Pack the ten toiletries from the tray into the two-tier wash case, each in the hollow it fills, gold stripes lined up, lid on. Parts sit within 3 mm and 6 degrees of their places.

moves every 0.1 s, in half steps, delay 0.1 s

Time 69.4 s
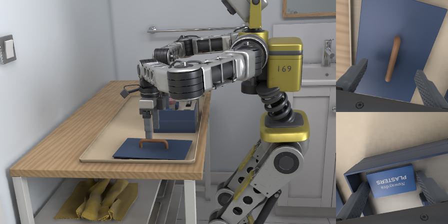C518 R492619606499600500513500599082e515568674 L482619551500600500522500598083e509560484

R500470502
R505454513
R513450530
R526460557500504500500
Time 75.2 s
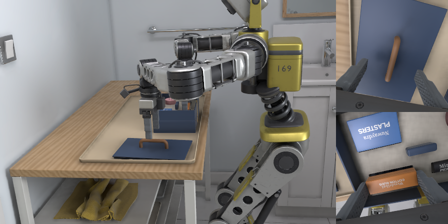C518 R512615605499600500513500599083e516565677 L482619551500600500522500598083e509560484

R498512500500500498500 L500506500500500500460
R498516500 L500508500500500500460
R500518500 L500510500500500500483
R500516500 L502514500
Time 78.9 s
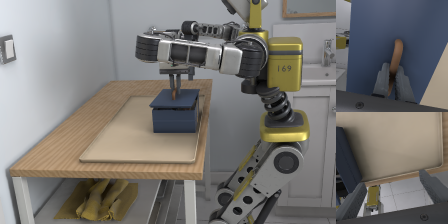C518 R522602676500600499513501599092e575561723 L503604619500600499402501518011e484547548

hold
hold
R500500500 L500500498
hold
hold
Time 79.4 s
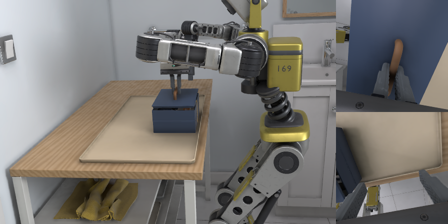C518 R522602676500600500513500599092e576561723 L504605620500600500401500513011e485547551

L500502500
L500504500498500500500
L500506500
L500508500
L500512500
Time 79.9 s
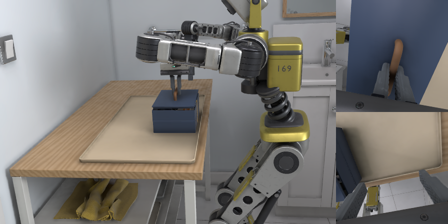C518 R522602676500600500513500599092e576561723 L504606620500600499401500513011e485548551

L502512500
L500508500
L500506500
hold
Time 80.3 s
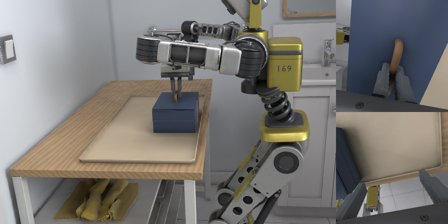C518 R522602676500600500513500599092e576561723 L504608620500600499401500514011e484549551

hold
hold
L500502500498500502510
L500502500498500502509
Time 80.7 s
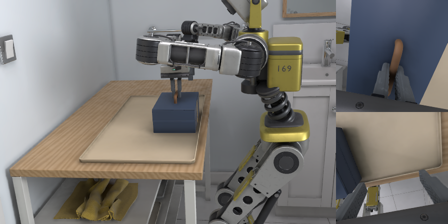C518 R522602676500600500513500599092e576561723 L504608620501600500401501514012e484549551

hold
L500500500500500500500
L500488500
L500470500
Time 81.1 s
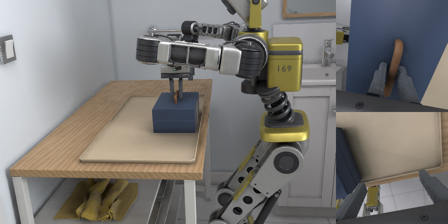C518 R522602676500600500513500599092e576561723 L504608620500600499401500514020e484549551

L498444498
L499420492
L495424471
L492454441
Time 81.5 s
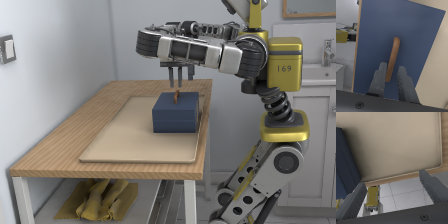C518 R522602677500600500513500599092e576561723 L504595619500600500401500514020e485544550

L489484414
L487496396
L488500404500500500500
L492500431
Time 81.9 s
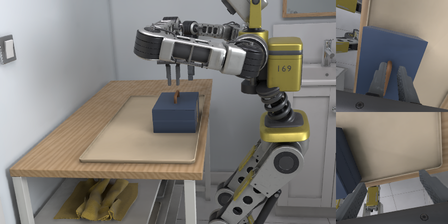C518 R522602676500600500513500599092e576561723 L501591600500600500401500514020e485542533

L494500461
hold
hold
hold
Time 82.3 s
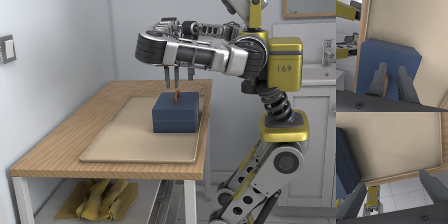C518 R522602676500600500513500599092e576561723 L500591593500600500401500514020e487543522

hold
hold
hold
L500500500
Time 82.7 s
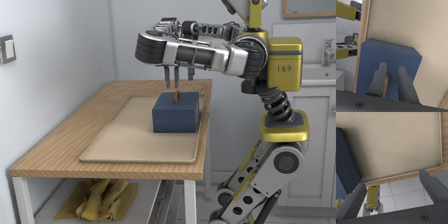C518 R522602676500600500513500599092e576561723 L500591593500600500401500514020e487543523

hold
hold
hold
hold
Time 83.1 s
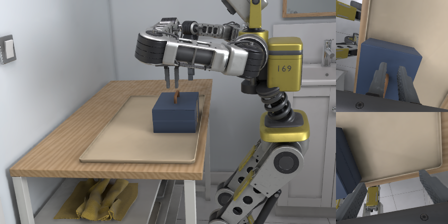C518 R522602676500600500513500599092e576561723 L500591593500600500401500514020e487543523

done
